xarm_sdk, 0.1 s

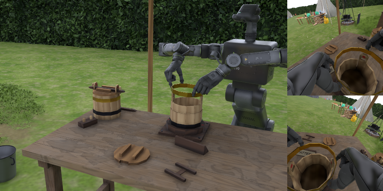R 528 -203 242, 11 36 -93, 97 -25 2, 45, tips 11 5 124, 14 85 125, 6 43 73, -9 40 64, -21 39 59. L 566 -48 234, -9 -45 -89, -97 24 -2, 39, tips 10 -10 124, 13 -84 125, 6 -44 73, -10 -41 65, -21 -39 58. Base. Camera 1756 549 638, -74 -60 -31, -63 78 0
right.set_servo_cartesian([528.2, -202.7, 241.6, 178.7, -21.9, 75.9])
right.set_gripper_position(395)
right.move_thumb(10.9, 4.7, 123.7)
right.move_index(13.7, 85.1, 124.9)
right.move_middle(6.1, 43.5, 73.1)
right.move_ring(-9.4, 40.3, 64.4)
right.move_little(-21.1, 39.0, 58.8)
left.set_servo_cartesian([566.3, -47.6, 234.0, -178.5, -27.6, -104.9])
left.set_gripper_position(341)
left.move_thumb(10.2, -10.5, 123.8)
left.move_index(13.1, -84.3, 125.3)
left.move_middle(6.2, -43.7, 72.7)
left.move_ring(-9.8, -40.7, 64.6)
left.move_little(-21.0, -39.2, 58.1)
base.move(0.0, 0.0, 0.0)

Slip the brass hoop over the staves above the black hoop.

right.set_servo_cartesian([528.0, -199.9, 238.3, 179.3, -22.9, 76.2])
right.set_gripper_position(373)
right.move_thumb(15.4, 5.9, 124.1)
right.move_index(14.7, 83.4, 125.4)
right.move_middle(6.1, 43.5, 72.4)
right.move_ring(-9.5, 40.3, 63.5)
right.move_little(-20.9, 38.9, 59.0)
left.set_servo_cartesian([564.4, -51.7, 234.7, -179.1, -27.1, -105.1])
left.set_gripper_position(321)
left.move_thumb(14.6, -11.6, 124.2)
left.move_index(15.6, -82.1, 126.0)
left.move_middle(6.2, -43.7, 72.8)
left.move_ring(-9.9, -40.8, 64.0)
left.move_little(-21.4, -39.2, 57.3)
base.move(0.1, -0.1, 0.0)
